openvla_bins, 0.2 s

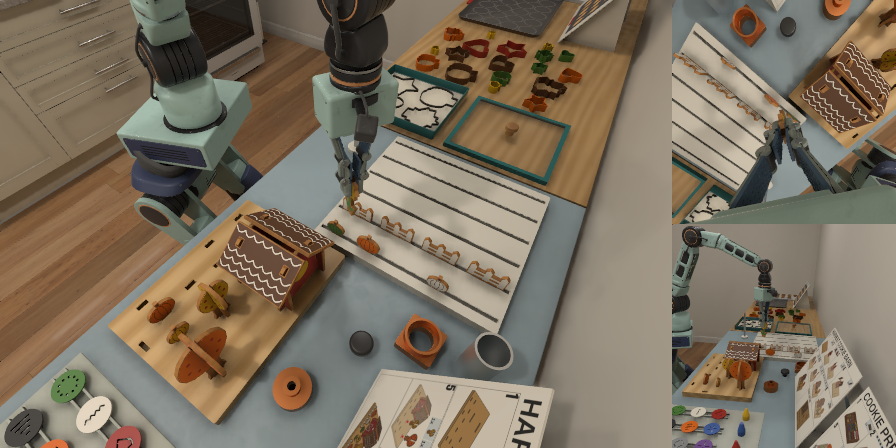R 26 -68 563, 1 61 79, -92 31 -22, 7. Base. Camera 609, 0 -61 -79

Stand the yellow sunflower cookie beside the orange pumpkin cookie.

93 131 114 128 146 151 13 128 128 128
